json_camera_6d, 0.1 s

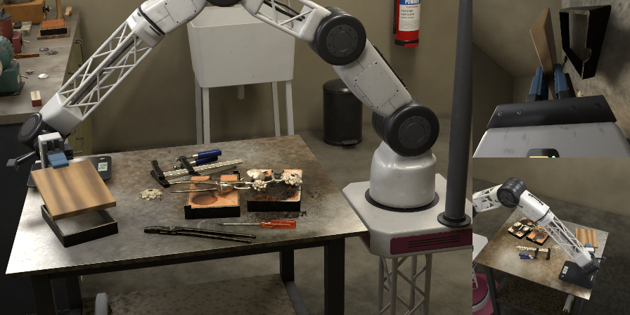R -429 27 1751, 45 45 -78, -2 87 49, 15. Camera 752, -5 -93 -37
{"arm": {"position": [-0.429, 0.027, 1.751], "rotation": [-0.894, 0.200, -0.401, -0.023, 0.873, 0.488], "gripper": 0.015}}

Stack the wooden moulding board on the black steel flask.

{"arm": {"position": [-0.424, 0.049, 1.740], "rotation": [-0.877, 0.212, -0.430, -0.020, 0.880, 0.475], "gripper": 0.000}}
